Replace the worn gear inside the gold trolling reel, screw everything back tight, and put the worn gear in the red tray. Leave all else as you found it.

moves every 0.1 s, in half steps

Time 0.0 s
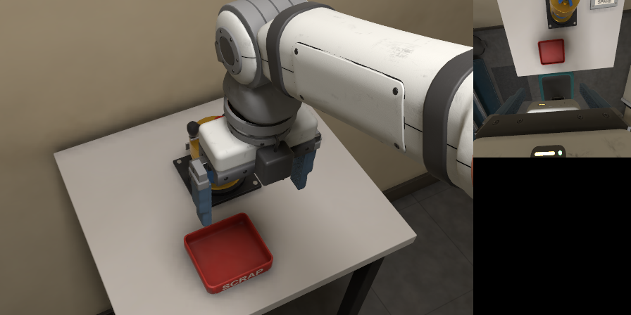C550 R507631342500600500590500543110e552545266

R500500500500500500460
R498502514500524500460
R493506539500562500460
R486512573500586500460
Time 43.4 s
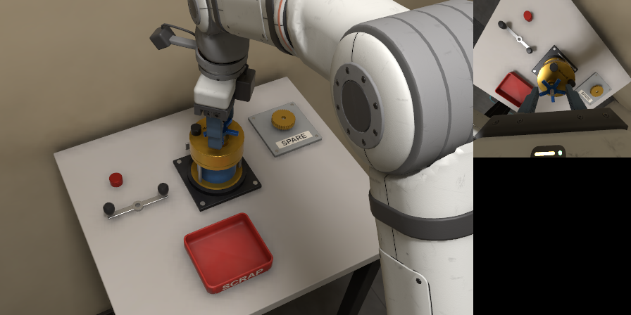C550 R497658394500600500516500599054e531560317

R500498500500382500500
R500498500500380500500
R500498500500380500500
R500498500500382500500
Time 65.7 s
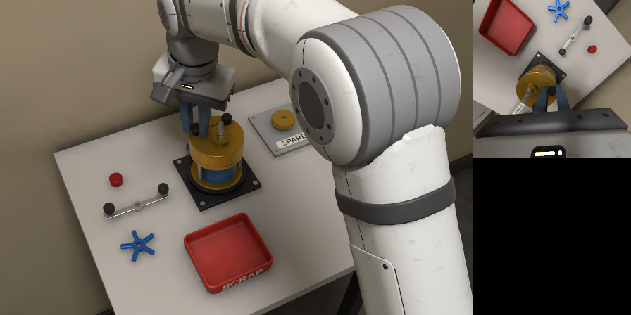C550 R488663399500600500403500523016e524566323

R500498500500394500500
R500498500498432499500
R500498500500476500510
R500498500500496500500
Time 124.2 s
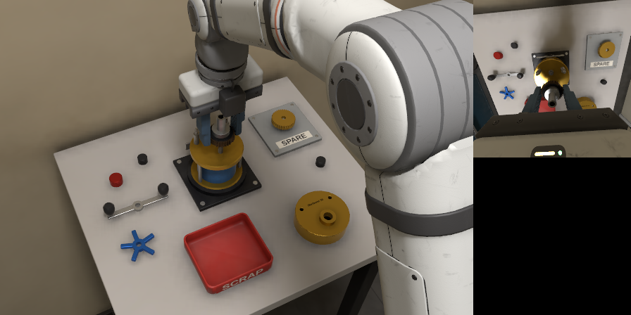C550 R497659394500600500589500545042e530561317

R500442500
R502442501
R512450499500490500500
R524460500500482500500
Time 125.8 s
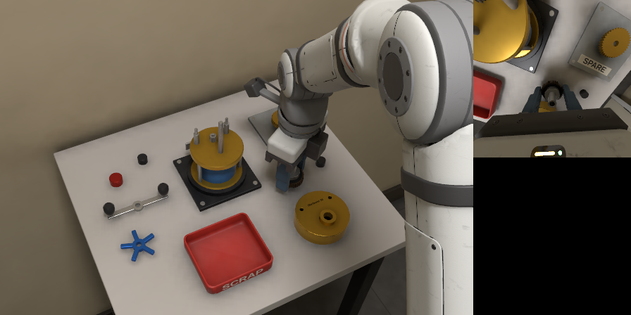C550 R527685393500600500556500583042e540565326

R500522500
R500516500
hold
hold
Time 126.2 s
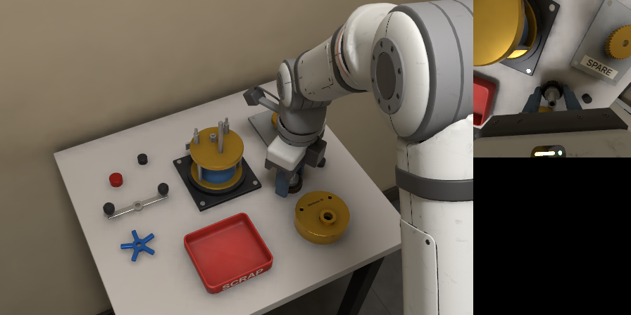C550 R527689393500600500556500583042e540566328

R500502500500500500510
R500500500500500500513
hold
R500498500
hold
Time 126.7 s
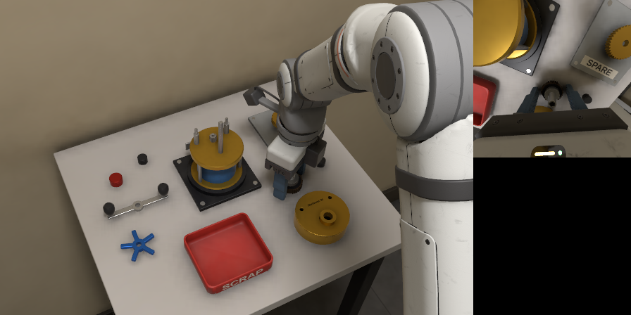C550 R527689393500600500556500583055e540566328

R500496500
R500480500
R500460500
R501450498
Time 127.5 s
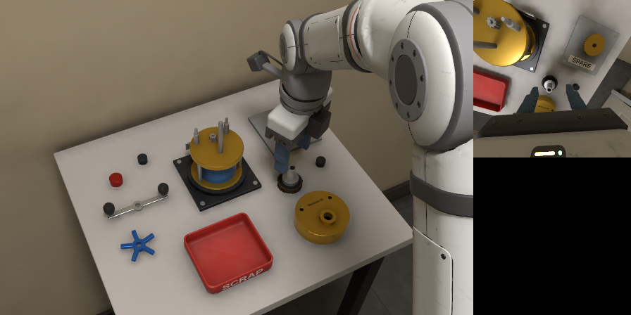C550 R527673397500600500564500577055e541562322

R497476602500534500500
R495506615500534500500
R496524608500534500500
R497534578500534500500
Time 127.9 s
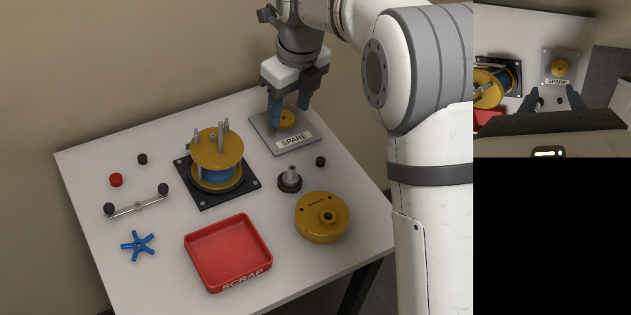C550 R526672420500600500581500558055e540574337

R499536546502532501500
R500522520503520499500
R499508506
hold
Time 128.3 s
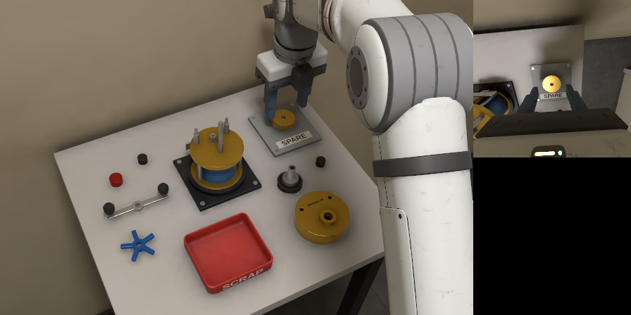C550 R526677426500600500589500545055e539580343

hold
R499520502
R497540505
R498540504
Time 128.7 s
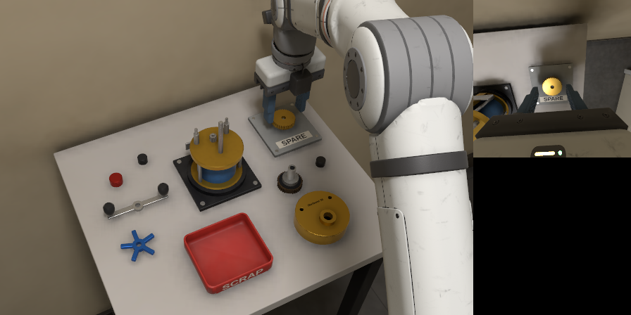C550 R526682427500600500589500545055e539582345

R499524502
R501510498
hold
hold
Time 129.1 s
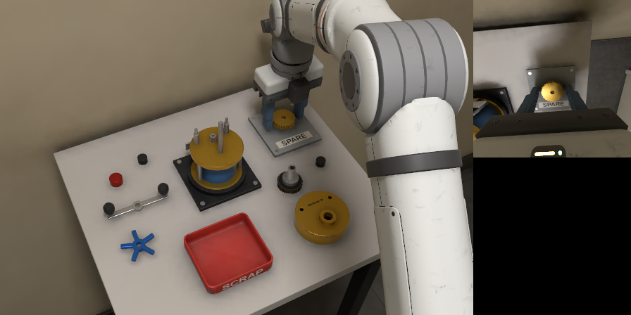C550 R525685427500600500589500545055e539584346

R500498500500500500460
R500498500500500500460
R500500500500500500460
hold
R500500500500500500460
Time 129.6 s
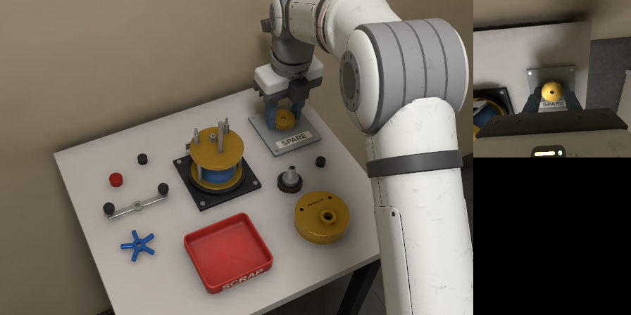C550 R525685427500600500589500545043e539584346

R500498500500500500490
R500498500500500500490
R500498500500500500490
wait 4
R500482500
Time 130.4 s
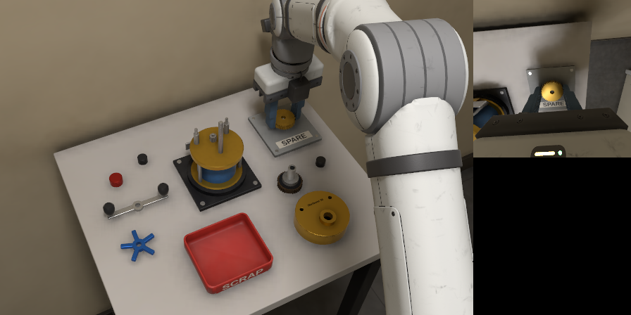C550 R525685427500600500589500545042e539584346

R499462497
R491434487
R479416475
R461404455
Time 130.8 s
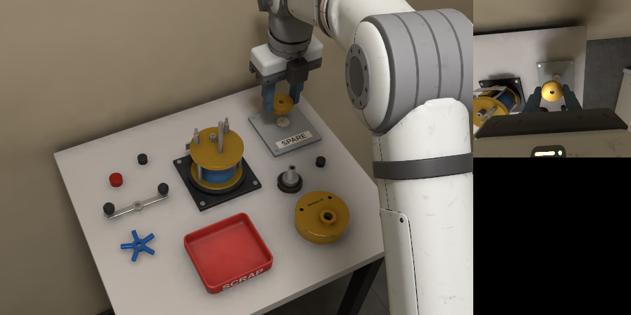C550 R523672424500600500589500545042e538578340

R449402439
R437404427499500502500
R432414420
R429428416
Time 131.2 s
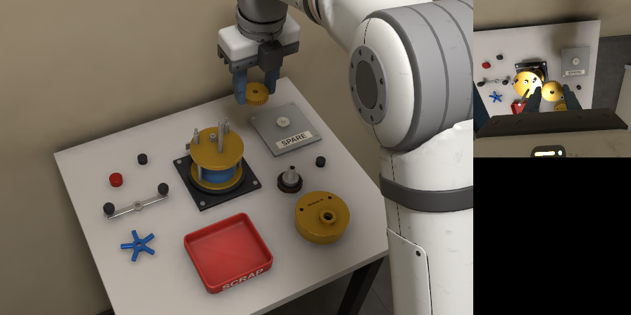C550 R508651407500600501589500545042e535565325

R428446418
R443484434
R461518455
R482528478
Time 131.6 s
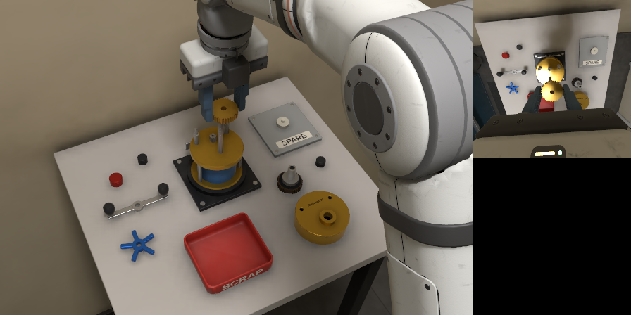C550 R498649395500600500589500545042e532559315

R493520492
R501510498
hold
hold
hold
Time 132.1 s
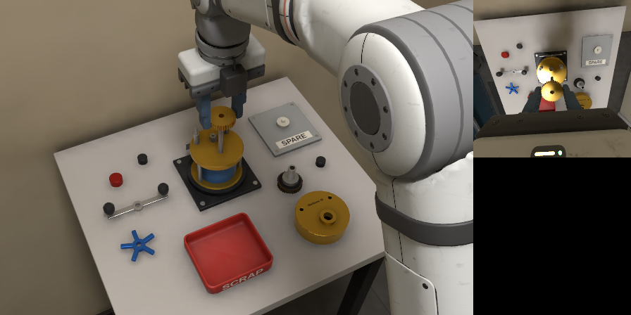C550 R497651394500600500589500545042e531559315

R500500500
R500502500
R500506500
R500508500
R500506500
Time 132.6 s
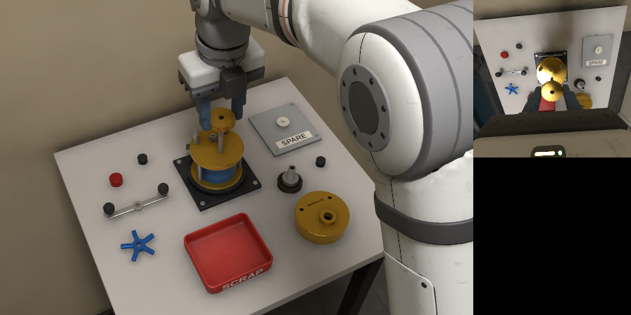C550 R497652394500600500589500545042e531559315

hold
hold
hold
R500518500
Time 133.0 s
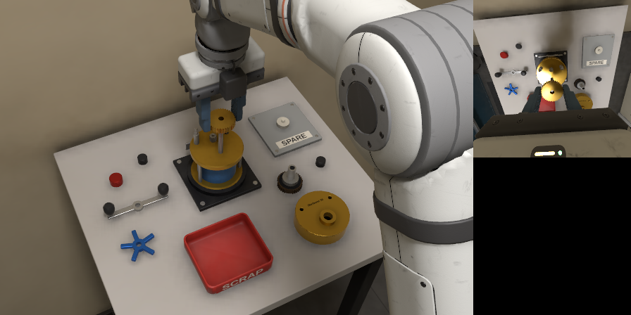C550 R497653394500600500589500545042e531559316

R500538500
R500548500
R500546500
R500546500
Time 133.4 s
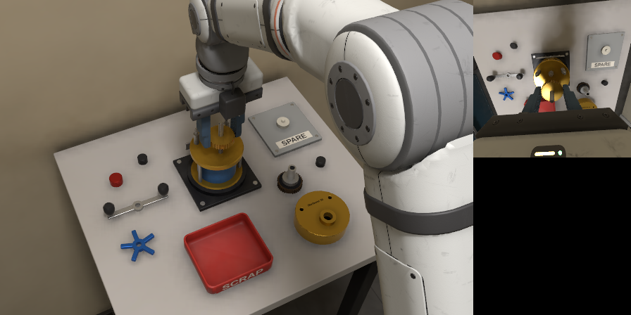C550 R497662394500600500589500545042e530562319

R500544500
R500532500
R500520500
R500508500
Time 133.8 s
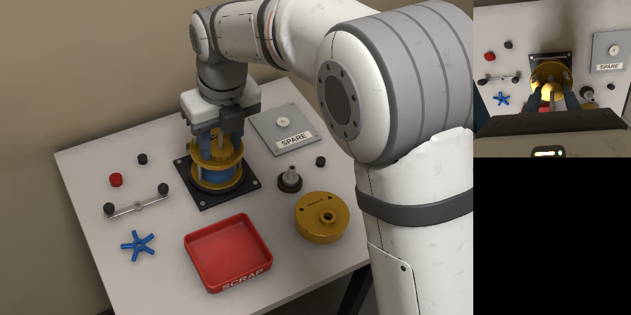C550 R497670394500600500589500545042e529564321

hold
hold
R500500500500500500510
R500500500500500500514
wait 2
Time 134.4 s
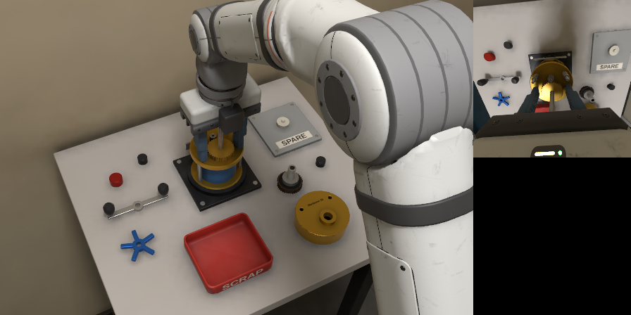C550 R497670394500600500589500545053e529564321

hold
R501494498
R501474498
R500452500
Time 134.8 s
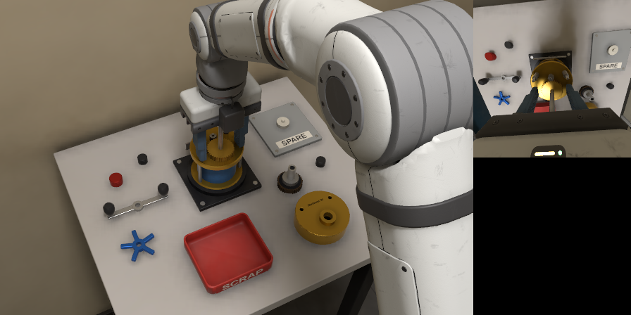C550 R497667394500600500589500545056e529563320

R500442500
R500442500
R500442500
R505446498500498500485
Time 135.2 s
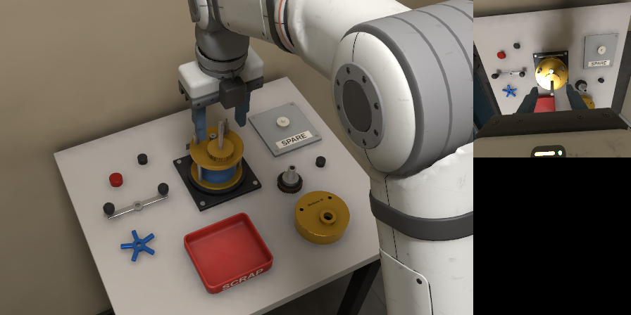C550 R497657394500600500589500545056e531560316

R521466488500486500500
R544494476500472500500
R573530472500466500500
R594560478500466500500
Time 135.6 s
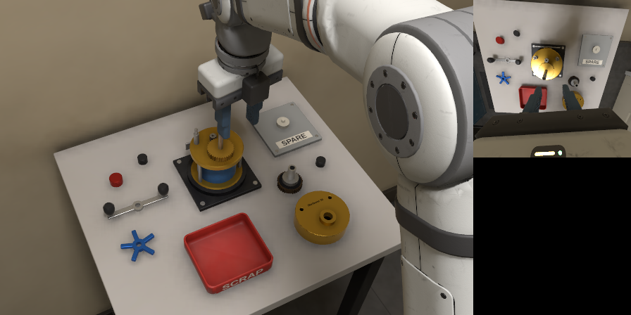C550 R506653390499600500580500559041e536556311

R599582500500466500500
R590588520501466498500
R566578524499466497500
R538558518500468500500
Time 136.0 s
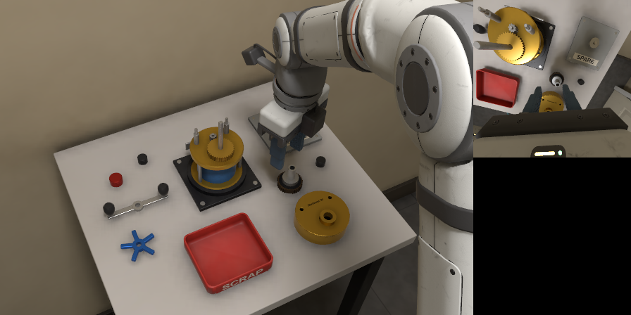C550 R525671392500600500563500578041e541559318

R515530509500480500500
R505510503
hold
hold
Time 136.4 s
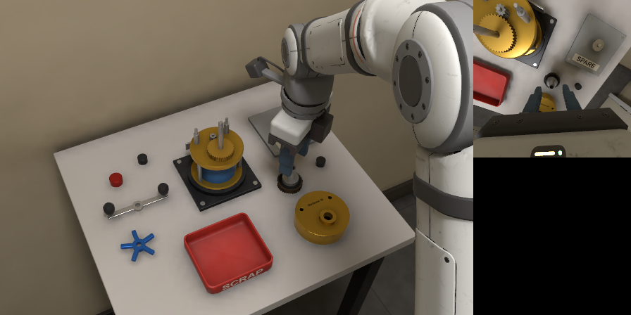C550 R527675393500600500556500583041e541561321

R500518500
R498538499
R500548500
R500544500
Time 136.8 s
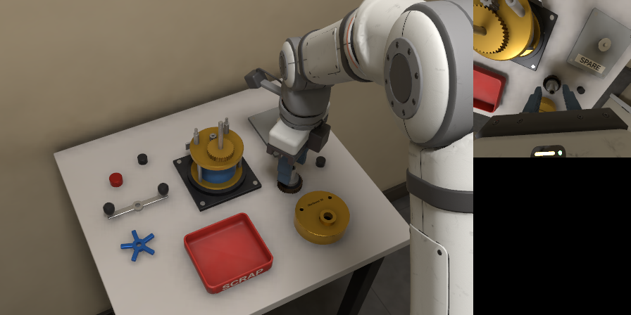C550 R527682393500600500556500583041e541563324

R500532500
R500518500
R500508500
R500506500
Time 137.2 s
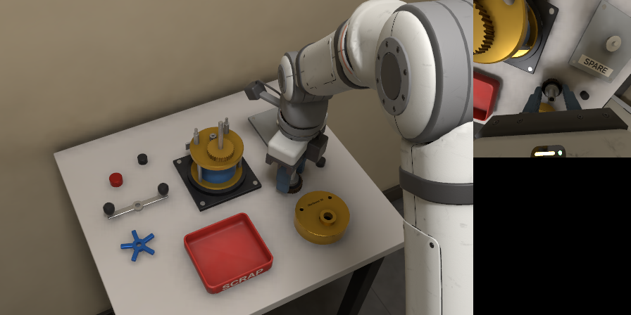C550 R527686393500600500556500583041e540565327

R500504500
hold
hold
R501502498500500500460
hold
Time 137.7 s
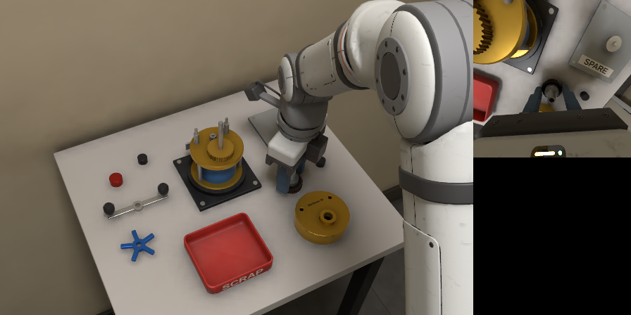C550 R527687393500600500556500583040e540565327

hold
R500502500
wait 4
R500496500
R500490500
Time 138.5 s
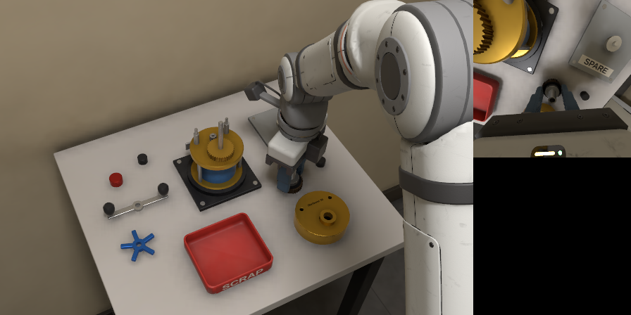C550 R527686393500600500556500583036e540565327

R500482500
R500476500
R498456499500510500500
R494434499500518500500
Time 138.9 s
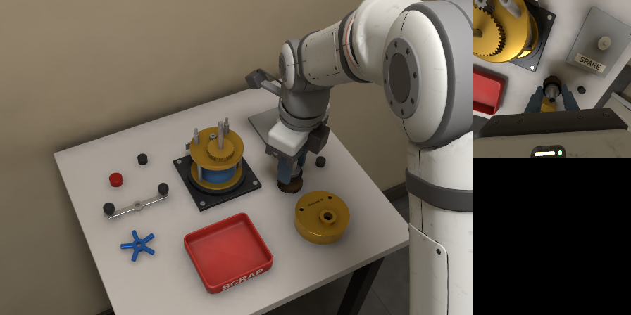C550 R527679393500600500560500580036e541563324

R485416500500522500500
R477408502500524500500
R464410501500524500500
R453414500500522500500
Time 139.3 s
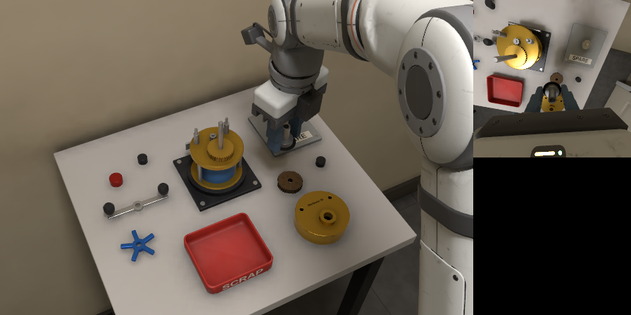C550 R521660394500600500573500569036e540558315

R440424501500522500500
R428434502500522500500
R422454501500522500500
R422472501500524500500
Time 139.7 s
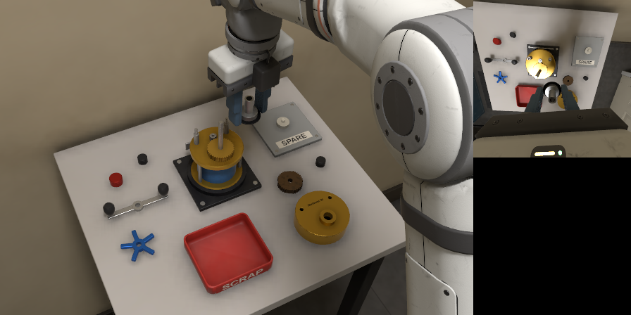C550 R507648394500600501582499557036e536557312

R437498502499524502500
R457516502499520502500
R479522501500512500500
R492518498
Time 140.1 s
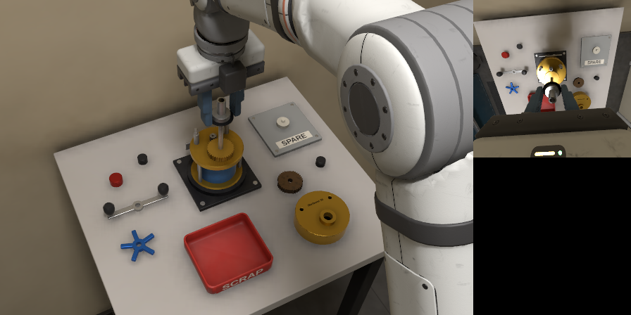C550 R497650394500600500589500545036e531559315

R501510498
hold
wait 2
R500502500
R500504500
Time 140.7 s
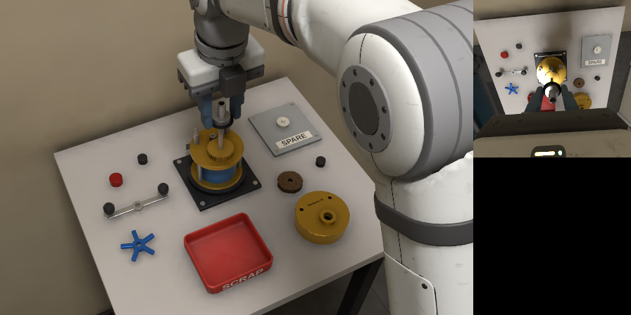C550 R497651394500600500589500545036e531559315

R500506500
R500508500
R500506500
hold
